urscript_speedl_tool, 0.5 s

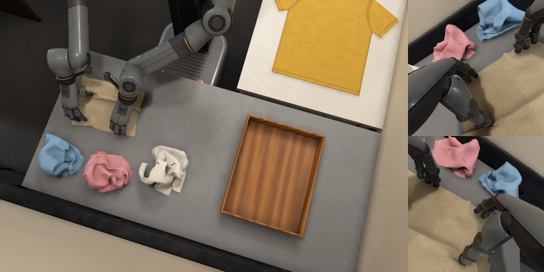R -467 1144 357, 18 98 0, -26 5 -96, 89, tips 17 -6 124, 28 100 125, 6 99 125, -17 100 121. L -327 1146 308, -15 99 7, 32 -2 95, 83, tips 17 3 124, 28 -97 125, 6 -96 125, -17 -97 121. Base. Camera 1165, 0 98 20, 100 0 0

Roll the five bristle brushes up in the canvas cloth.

speedl(in_tool([0.000, 0.013, 0.000, -0.01, 0.00, 0.00]), a=5) # right
rq_move(0) # right
set_thumb([0.000, -0.006, -0.002]) # right
set_index([0.000, 0.000, 0.000]) # right
set_middle([0.000, 0.002, -0.002]) # right
set_ring([0.000, 0.000, 0.000]) # right
speedl(in_tool([0.000, 0.000, 0.000, 0.00, 0.00, 0.00]), a=5) # left
rq_move(28) # left
set_thumb([0.000, 0.000, 0.000]) # left
set_index([0.000, 0.000, 0.000]) # left
set_middle([0.000, -0.002, 0.000]) # left
set_ring([0.000, -0.001, -0.002]) # left
set_base([0.000, 0.000, 0.000])
